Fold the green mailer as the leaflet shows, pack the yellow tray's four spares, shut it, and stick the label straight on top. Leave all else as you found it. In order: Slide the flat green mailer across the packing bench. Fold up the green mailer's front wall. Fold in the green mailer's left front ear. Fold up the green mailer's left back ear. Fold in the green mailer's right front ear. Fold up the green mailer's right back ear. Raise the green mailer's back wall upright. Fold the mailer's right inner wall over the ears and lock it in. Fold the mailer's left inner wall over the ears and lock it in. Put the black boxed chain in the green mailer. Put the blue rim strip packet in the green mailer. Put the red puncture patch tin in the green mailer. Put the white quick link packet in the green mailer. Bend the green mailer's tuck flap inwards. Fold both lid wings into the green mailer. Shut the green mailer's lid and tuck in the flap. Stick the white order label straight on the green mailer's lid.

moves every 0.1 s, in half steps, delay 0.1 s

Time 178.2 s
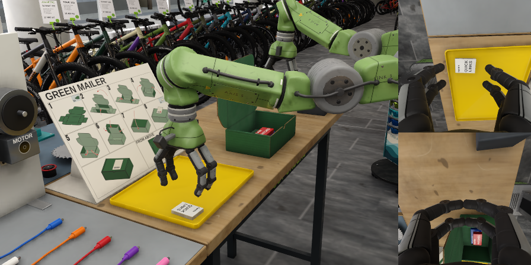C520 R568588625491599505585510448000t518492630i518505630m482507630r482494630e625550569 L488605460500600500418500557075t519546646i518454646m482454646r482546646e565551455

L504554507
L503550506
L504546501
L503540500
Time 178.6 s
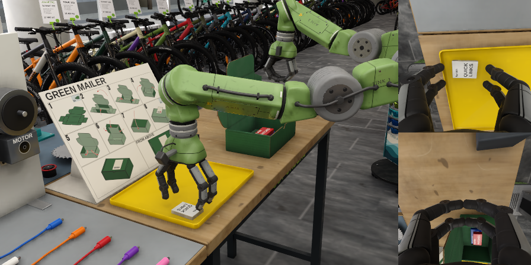C520 R567588625491599505585510448000t518492630i518505630m482507630r482494630e625550569 L488615462500600500418500557077t519547646i518454646m482453646r482546646e565556455

L501522499
Rm500499499
hold
Lt500497500i500503500m500503500r500497500
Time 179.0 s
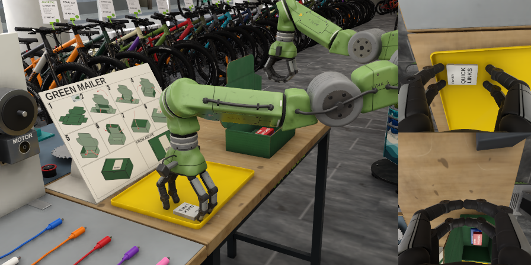C520 R567588625491599505585510448000t518492630i518505630m482508630r482494630e625550569 L488621462500600500418500557077t519547646i518454646m482454646r482546646e565558455

Rm500498499 Lt500491500i500509500m500509500r500491500
Lt500487500i500512500m500512500r500488500
Lt500497500i500504500m500504500r500496500
Lt500494500i500510499m500510499r500490499
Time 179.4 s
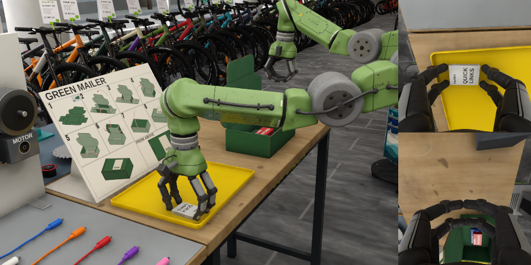C520 R568588625491599505585510448000t518492630i518505630m482508630r482494630e625550569 L488621462500600500418500557058t519537646i518462646m482463646r482538646e566558455

Lt500490499i500516498m500516498r500484498
Lt500488498i500518497m500518497r500482497
Li500516497m500516497
Lt500489498
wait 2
L503468500
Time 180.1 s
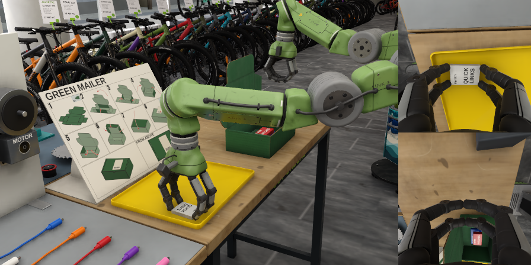C520 R567588625491599505585510448000t518492630i518505630m482508630r482494630e625550569 L488621462500600500418500557054t519535646i518465646m482465646r482536646e566558455

L504436501
Rm500497499 L510418513500494500500
L520422528499484499500
L536440558501458499500
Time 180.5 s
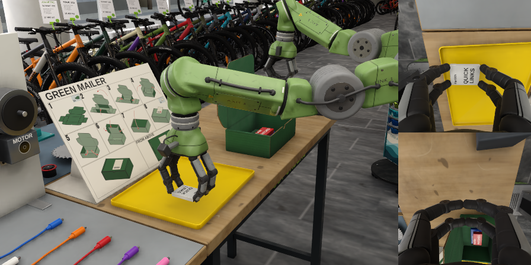C520 R567588625491599505585510448000t518492630i518505630m482507630r482494630e625550569 L489608464499600500416499554054t519535646i518465646m482465646r482536646e566554456

L553462586501432499500
L563478601500420497500
L566482607500418497500
Rm500498499 L567484609501416499500
